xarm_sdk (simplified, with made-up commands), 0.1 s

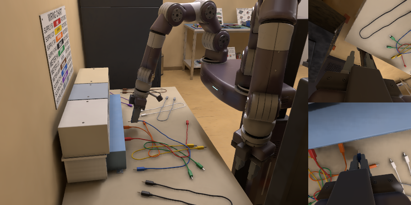R 469 -71 854, 24 0 -97, -1 -100 0, 11. L 201 446 956, -10 -18 -98, 41 -90 12, 32. Base. Camera 551 933 1415, -15 -89 -43, -99 16 1
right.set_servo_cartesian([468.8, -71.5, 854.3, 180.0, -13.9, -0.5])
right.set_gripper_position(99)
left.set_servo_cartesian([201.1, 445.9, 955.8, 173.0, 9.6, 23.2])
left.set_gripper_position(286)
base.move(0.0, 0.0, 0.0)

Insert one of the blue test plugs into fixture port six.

right.set_servo_cartesian([476.9, -71.8, 853.5, 180.0, -14.1, -0.4])
right.set_gripper_position(0)
left.set_servo_cartesian([200.9, 445.8, 955.8, 173.0, 9.5, 23.2])
